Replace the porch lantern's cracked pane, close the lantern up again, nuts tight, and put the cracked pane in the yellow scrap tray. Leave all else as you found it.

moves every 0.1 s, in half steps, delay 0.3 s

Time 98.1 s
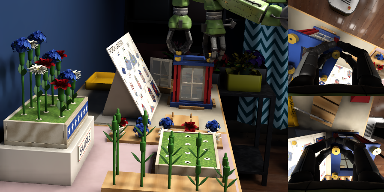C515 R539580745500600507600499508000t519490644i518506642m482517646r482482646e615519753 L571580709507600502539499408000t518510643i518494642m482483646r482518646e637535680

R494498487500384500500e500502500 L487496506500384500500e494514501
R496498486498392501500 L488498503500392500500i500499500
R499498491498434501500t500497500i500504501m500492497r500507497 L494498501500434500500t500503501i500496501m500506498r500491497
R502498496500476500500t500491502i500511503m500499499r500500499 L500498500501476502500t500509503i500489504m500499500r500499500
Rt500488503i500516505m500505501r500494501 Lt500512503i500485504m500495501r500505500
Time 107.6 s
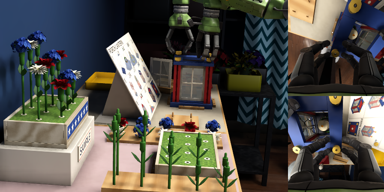C515 R538579736499600493402501520029t519478646i518523647m482522647r482477647e615524753 L563579707493600499488500599029t518522647i518477646m482477647r482523646e638528679

Rt500501500i500498500m500497499r500501500e490542499 Li500504500m500501499r500496500
Rt500503499i500494498m500492497r500506498e492546498 Lt500499500i500501500m500503499r500499500
R506500501500492500500t500506498i500490496m500487495r500510496 L503498501500492500500t500497499i500505498m500508497r500495498
R512498500500452500500t500507497i500489495m500485494r500512495 L506498494500452500500t500494497i500509496m500514495r500490496
R517498501500408500500 L507498489500408500500t500493497i500511496m500516495r500488496
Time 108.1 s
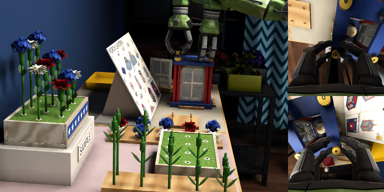C515 R538580736499600493403500526017t519483646i518517647m482519647r482482647e615525753 L563580707493600500494500600016t518516647i518484646m482481647r482518647e638529679

R520498502500388500500i500497499 L510498487500388500500m500515495
R520496506500386500500 L513496487500384500500i500504499r500489496
R518496510500384500500 L515498491500382500500
R515498512500384500500r500511496 L517498494500382500500
R513498513500384500500 L520498497500384500500t500506503i500491504m500503500r500498501
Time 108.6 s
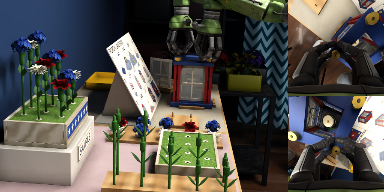C515 R541580736503600494408500460000t519490643i518506642m482517646r482483646e616523753 L564580704495600496434500575000t518509644i518494642m482483647r482517646e638531679

R509496515500384500500 L520498502500384500500r500497501
R506496517500384500500 L518498506500384500500
R503498517500384500500e496488500 L517500508499384498500m500505499r500495500e492498502
R499498517500384500500 L515500509501384497500m500506498r500495499
R495498515500384500500 L515500512500386500500r500494499
